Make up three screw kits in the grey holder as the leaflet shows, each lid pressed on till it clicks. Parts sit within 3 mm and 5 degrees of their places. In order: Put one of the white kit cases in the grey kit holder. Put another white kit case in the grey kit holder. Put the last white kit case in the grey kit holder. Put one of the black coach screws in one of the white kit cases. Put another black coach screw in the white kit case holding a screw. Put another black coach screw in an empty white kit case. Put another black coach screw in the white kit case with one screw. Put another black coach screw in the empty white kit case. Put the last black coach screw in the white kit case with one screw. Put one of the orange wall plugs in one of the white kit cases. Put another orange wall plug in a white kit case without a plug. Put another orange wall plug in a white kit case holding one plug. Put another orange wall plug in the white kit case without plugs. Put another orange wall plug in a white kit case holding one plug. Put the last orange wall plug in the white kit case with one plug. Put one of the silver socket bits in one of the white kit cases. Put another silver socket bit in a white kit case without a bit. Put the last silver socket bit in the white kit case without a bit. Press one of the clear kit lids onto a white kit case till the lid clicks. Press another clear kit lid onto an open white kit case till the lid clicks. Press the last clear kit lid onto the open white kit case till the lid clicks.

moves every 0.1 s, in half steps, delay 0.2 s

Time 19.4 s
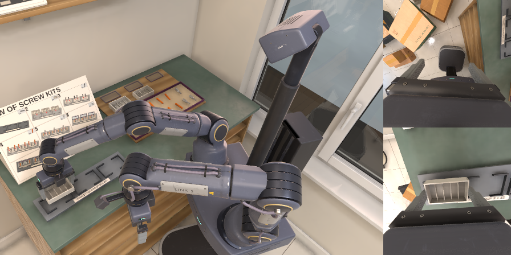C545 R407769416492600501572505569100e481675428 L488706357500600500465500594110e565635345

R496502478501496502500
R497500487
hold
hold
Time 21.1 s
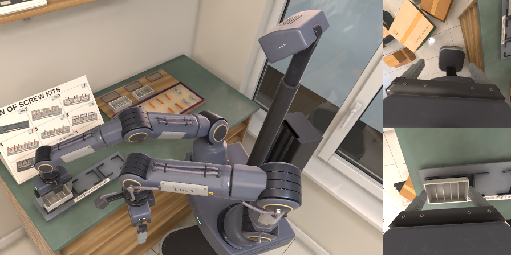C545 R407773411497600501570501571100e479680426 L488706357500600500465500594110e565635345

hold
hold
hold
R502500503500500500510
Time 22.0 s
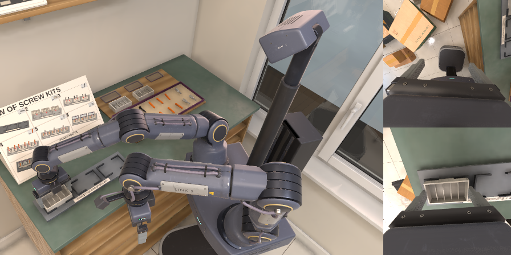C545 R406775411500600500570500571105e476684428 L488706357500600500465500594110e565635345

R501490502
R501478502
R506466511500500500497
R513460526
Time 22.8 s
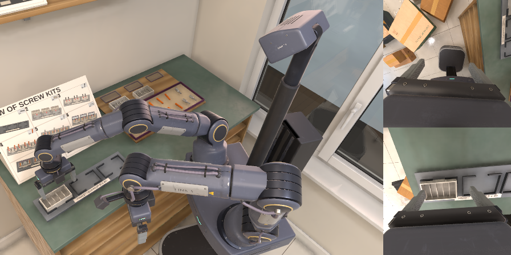C545 R410766421500600500570500571107e480672433 L488706357500600500465500594110e565635345

R542496602
R542498602
R541498600
R542498602
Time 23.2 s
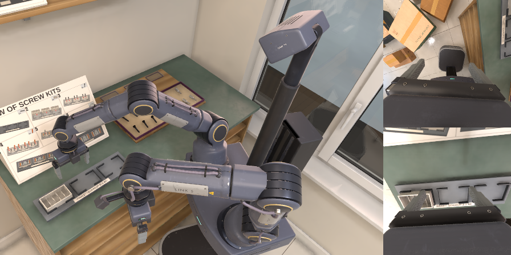C545 R418765441500600499570500571107e483664440 L488706357500600500465500594110e565635345

R542498599
R542498602
R542498602
R542498602
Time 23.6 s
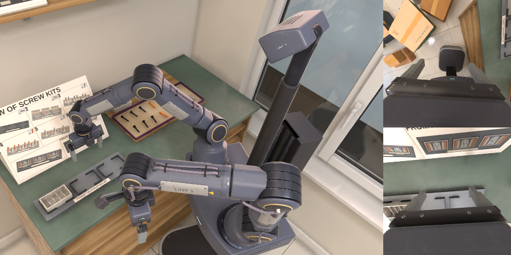C545 R426765463500600500570500571107e485657451 L488706357500600500465500594110e564635345

R542498599
R543498601
R541498600
R542498602
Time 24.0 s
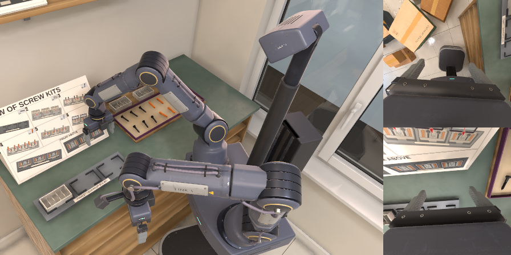C545 R435765485500600500570500571107e488653464 L488706357500600500465500594110e564635345

R543498601
R542498602
R542498602
R541498598
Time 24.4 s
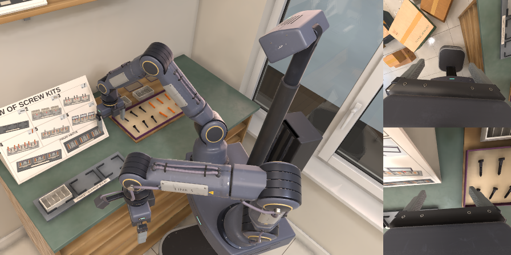C545 R445765510500600500570500571107e491652479 L488706357500600500465500594110e564635345

R542498599
R542498599
R542498602e501518543
R542498602
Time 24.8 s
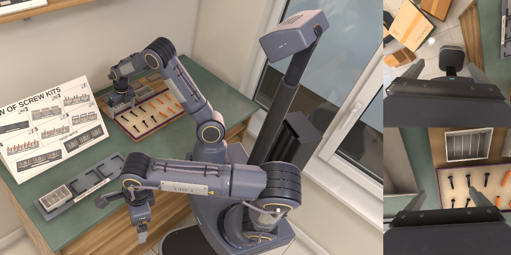C545 R452765529500600500570500571107e493653487 L488706357500600500465500594110e564635345

R542498602
R542500599
R541504598
R540508593
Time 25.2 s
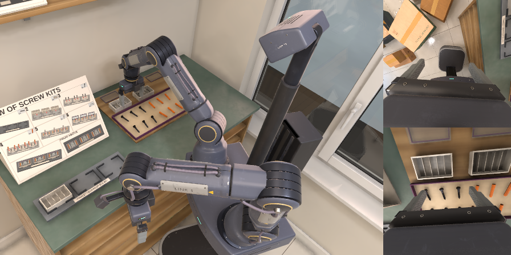C545 R460765551501600500570500571107e493658498 L488706357500600500465500594110e564635345

R532510574
R521514547
R512512521
R506506508
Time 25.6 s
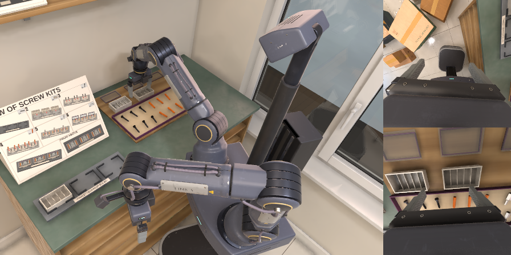C545 R467768570501600500570500571107e494666509 L488706357500600500465500594110e564635345

R503498500
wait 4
R500498497
hold
hold
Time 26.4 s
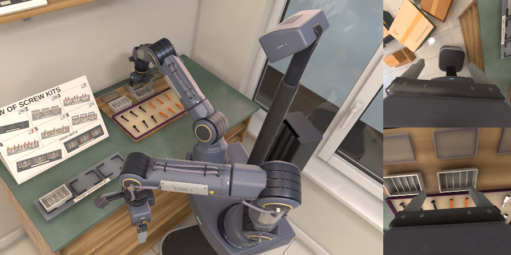C545 R468769572500600500570500571107e494668511 L488706357500600500465500594110e564635345

hold
R508498514501502502503
R513498530
R516498536
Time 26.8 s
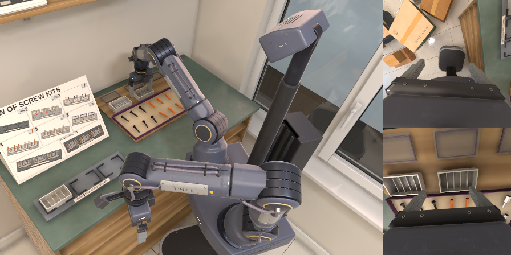C545 R468769572500600500570500571107e494668511 L488706357500600500465500594110e564635345

R514500534
R509498521
R505498506
L503500498
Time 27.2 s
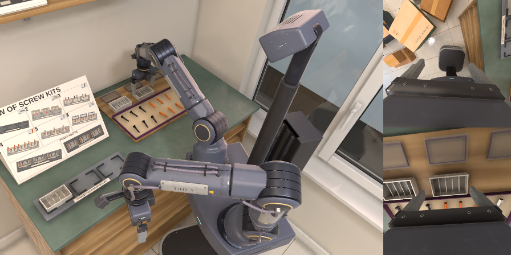C545 R470769578500600500571500571110e495671515 L488706357500600500465500594110e564635345

hold
hold
hold
R503512500
R501524502
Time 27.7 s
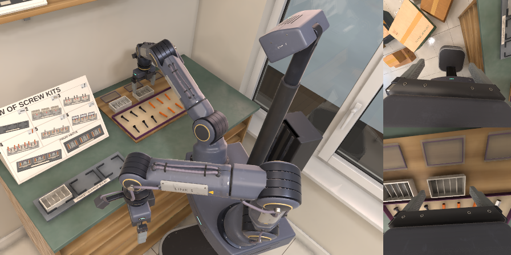C545 R471769579500600500571500571110e495671515 L488706357500600500465500594110e564635345

R500530500
R502528499498500501500
R503516498
R503504500500500500500
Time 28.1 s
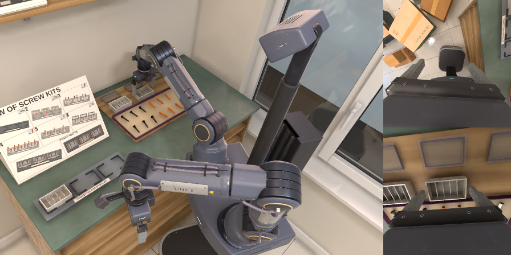C545 R470774580500600500571500571110e494674517 L488706357500600500465500594110e564635345

hold
R503498498500500500460
R503496498500500500460
R502496499500500500460
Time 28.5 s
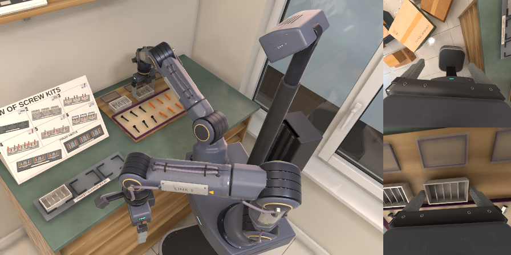C545 R470776580500600500571500571110e494676518 L488706357500600500465500594110e564635345

hold
R503498500500500500460
R504498499500500500490
R503498498500500500490
R503498498500500500490
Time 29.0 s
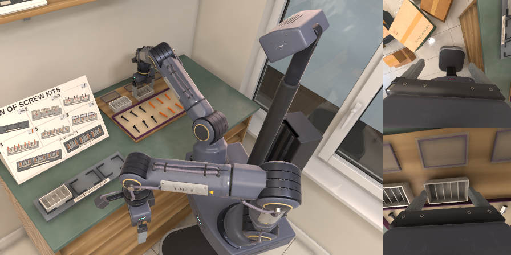C545 R470776580500600500571500571100e494676518 L488706357500600500465500594110e564635345

R502498499
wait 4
R503484500
R502468499
R502452493
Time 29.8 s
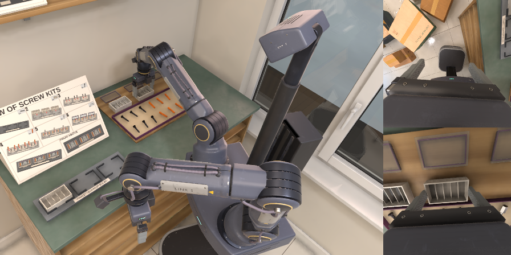C545 R471776579500600499571500571100e494676518 L488706357500600500465500594110e564635345

R500444484
R495448458501500502500
R490458429
R487474409
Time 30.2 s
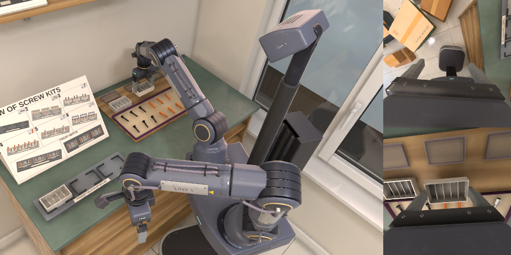C545 R470766577500600500571500571100e495670515 L488706357500600500465500594110e564635345

R485484397500500503500
R486492394e508454443
R484496393
R484498396
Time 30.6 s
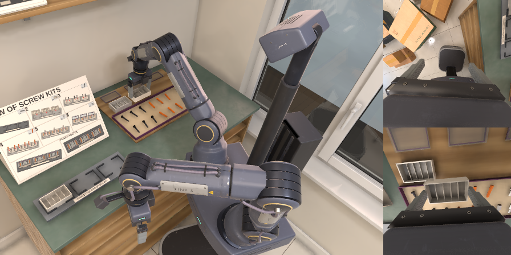C545 R467761557498600501571501571100e498657503 L488706357500600500465500594110e564635345

R484498393500500503500
R486498394
R486496394
R483496394501500502500
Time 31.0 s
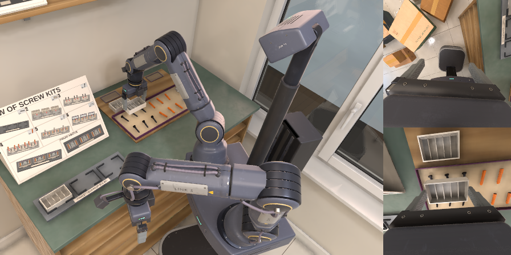C545 R463761534497600501571502571100e501649492 L488706357500600500465500594110e564635345

R484498396
R486498394500500503500
R484498393
R484498396
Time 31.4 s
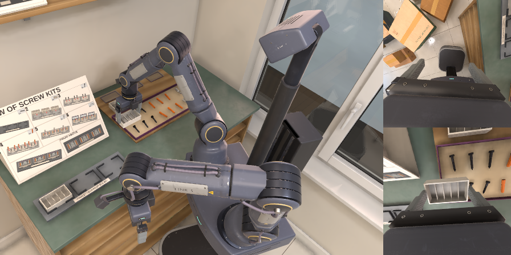C545 R460761511496600501571502570100e504644483 L488706357500600500465500594110e564635345

R484500393
R486500391500500503500
R484500393
R485502397500498503500
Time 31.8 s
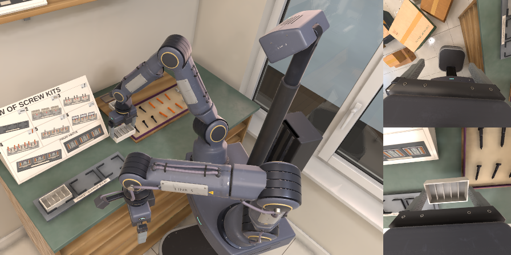C545 R455761485494600501571503570100e505641470 L488706357500600500465500594110e564635345

R484508396
R485518403500500503500
R486526417
R492528445
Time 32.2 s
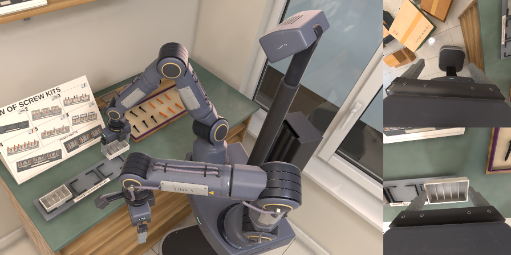C545 R452763466493600502570504571100e504641461 L488706357500600500465500594110e564635345

R499526473
R501516492
hold
hold
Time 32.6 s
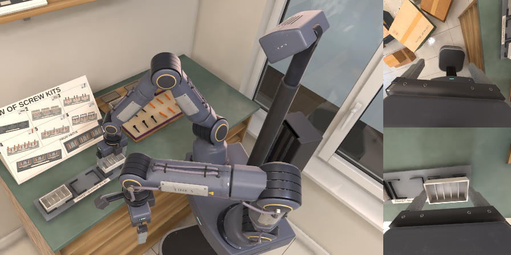C545 R451769455493600502571504571100e499645452 L488706357500600500465500594110e564635345

hold
hold
hold
R502500503
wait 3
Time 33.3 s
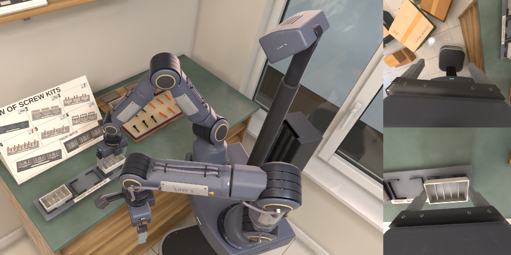C545 R451769456493600501571504571100e499646452 L488706357500600500465500594110e564635345

R502500499
R499502498
R499504498
hold
R502504499
R502508499
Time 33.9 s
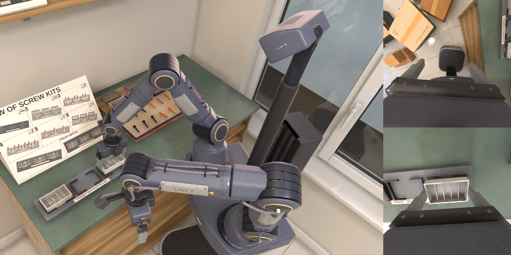C545 R450770455493600501571504571100e498646452 L488706357500600500465500594110e564635345

R504506499
R507502499
R508502501499500498500
R506502501499500496500
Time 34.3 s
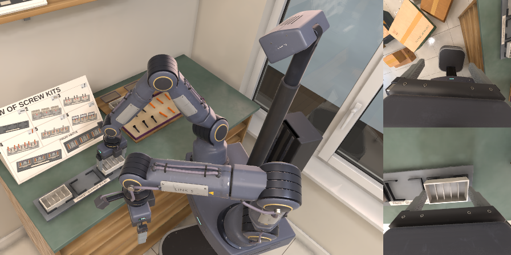C545 R450772455493600502571504571100e497647451 L488706357500600500465500594110e564635345

R503506500497500490500
R502508499497500487500
R500510500498500491500
R499510498
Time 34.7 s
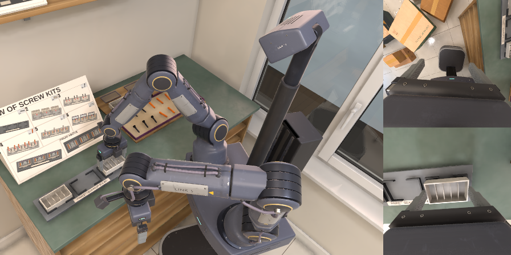C545 R451772455496600501570502571100e495648452 L488706357500600500465500594110e564635345

hold
hold
hold
R501500502500500500510
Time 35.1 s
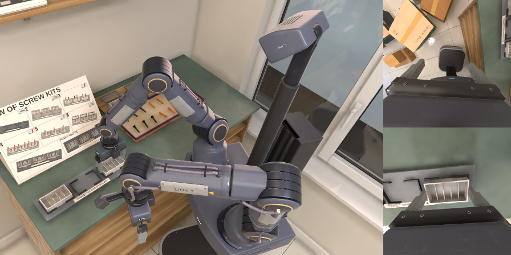C545 R450774455500600500571500571100e493650452 L488706357500600500465500594110e564635345

hold
hold
hold
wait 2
R503490500
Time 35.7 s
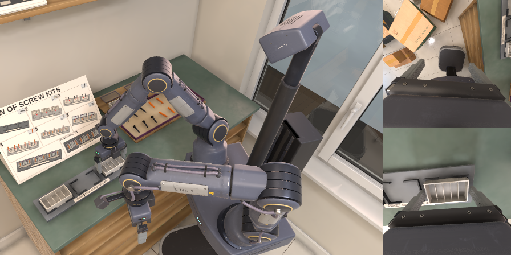C545 R450775455500600500571500571110e493650452 L488706357500600500465500594110e564635345

R503476500
R502468509
R503464526
R504468553
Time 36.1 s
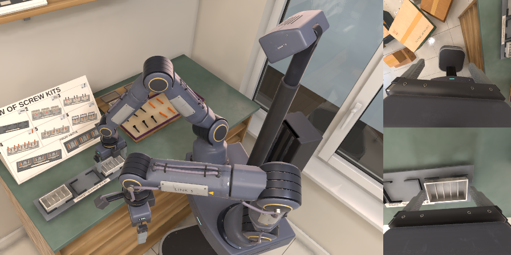C545 R450773455500600500571500571110e494649453 L488706357500600500465500594110e564635345

R504476583
R505484603
R506492608e497502551
R505496610e494506548
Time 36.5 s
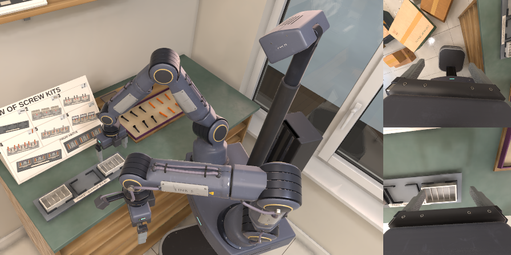C545 R451766469500600500571500571110e498645463 L488706357500600500465500594110e564635345

R506498608
R507498609
R506498608
R505498610
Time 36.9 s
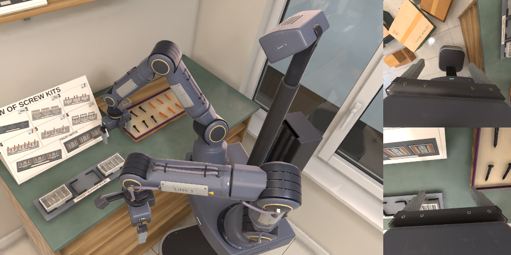C545 R451765490500600500570500571110e497646471 L488706357500600500465500594110e564635345

R505498610
R500500607
R497500606
R493498607
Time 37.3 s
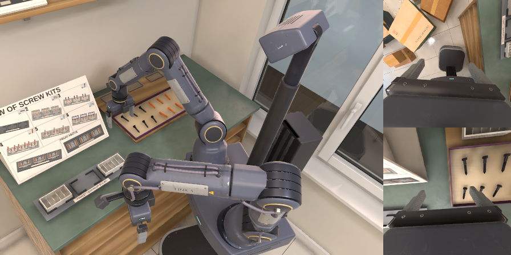C545 R452765514500600500571500571110e496649483 L488706357500600500465500594110e564635345

R487498607
R478500601
R469504590
R470510569
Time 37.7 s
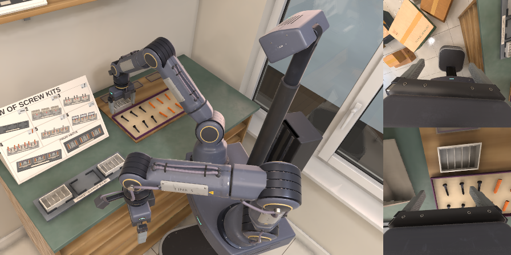C545 R449765537500600500570500571110e491657493 L488706357500600500465500594110e564635345

R481518540
R492516516
R499508506
hold
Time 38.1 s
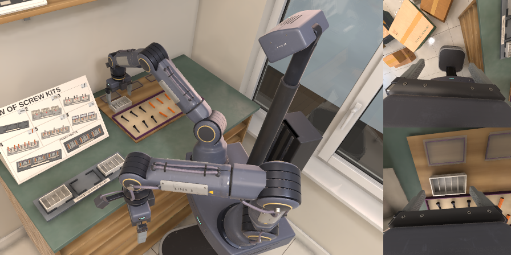C545 R443769553500600499570500571110e486669502 L488706357500600500465500594110e564635345

hold
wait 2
R503496498
R502496496
R502496496
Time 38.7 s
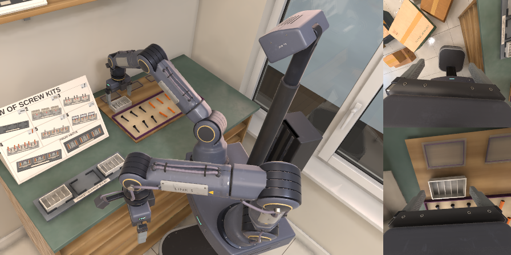C545 R443769553500600500570500571110e486670502 L488706357500600500465500594110e564635345

hold
hold
R504504499
R507514499
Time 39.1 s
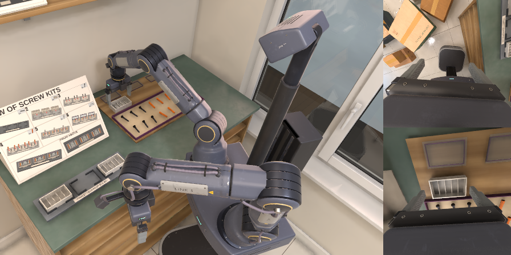C545 R443769553500600500571500571110e486669502 L488706357500600500465500594110e564635345

R508520501
R507522499
R506522498
R503520498
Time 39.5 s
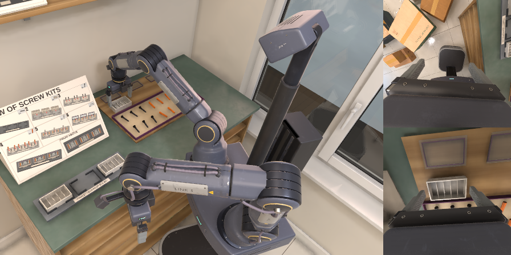C545 R444773553500600500571500571110e485671502 L488706357500600500465500594110e564635345

R502510499
hold
hold
R504498499500500500460
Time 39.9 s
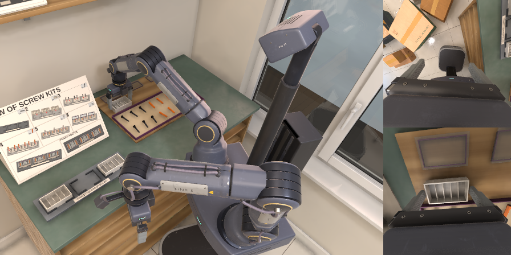C545 R444776553500600500571500571110e484672503 L488706357500600500465500594110e564635345

R504498499500500500460
R502498499500500500460
hold
R502496499500500500460
R503496500500500500490
R503498500501500502490
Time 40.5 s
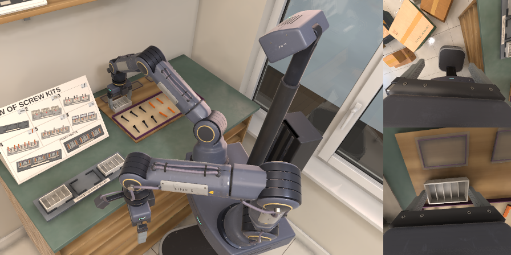C545 R444776553500600500570500571100e484673503 L488706357500600500465500594110e564635345

R503498498501500502490
hold
hold
hold
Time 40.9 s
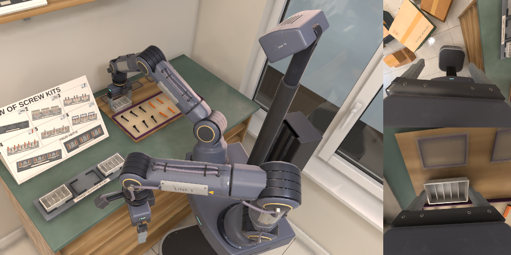C545 R444776553500600500571500571100e484672503 L488706357500600500465500594110e564635345

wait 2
R502482499
R502466499
R503446495
R507434487
R517442466
